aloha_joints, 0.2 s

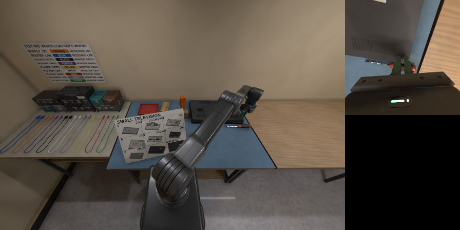R joints 43 84 13 0 83 -57, 582 -579 71, 0 0 -100, 24 -97 0, 8. Torso joints 513. Base. Head 0 45. Camera -86 -3 757, 71 0 -71, 0 -100 0
[0.754, 1.462, 0.228, 0.003, 1.447, -0.999, 0.07, 0.513, 0.000, 0.000, 0.000, 0.001, 0.785]

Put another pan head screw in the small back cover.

[0.755, 1.471, 0.227, 0.003, 1.439, -1.000, 0.00, 0.513, 0.000, 0.000, 0.000, 0.001, 0.785]
